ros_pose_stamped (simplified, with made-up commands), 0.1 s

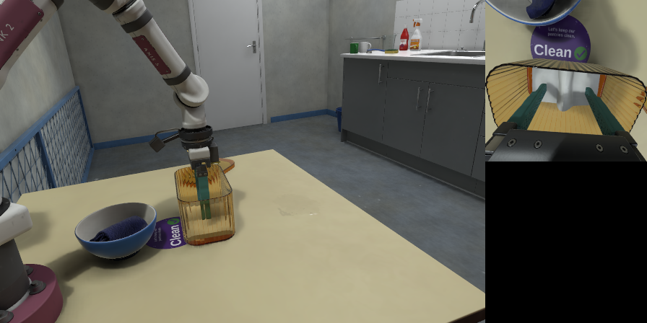R 367 -139 794, 0 0 -100, 77 64 0, 79. Camera -179 -524 1134, 83 43 -35, 44 -90 -7
pose: {position: {x: 0.3671, y: -0.1385, z: 0.7943}, orientation: {x: -0.424, y: -0.906, z: -0.001, w: 0.001}}
gripper: {position: 0.0789}

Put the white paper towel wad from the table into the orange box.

pose: {position: {x: 0.3673, y: -0.1395, z: 0.8293}, orientation: {x: -0.425, y: -0.905, z: -0.001, w: 0.002}}
gripper: {position: 0.0798}
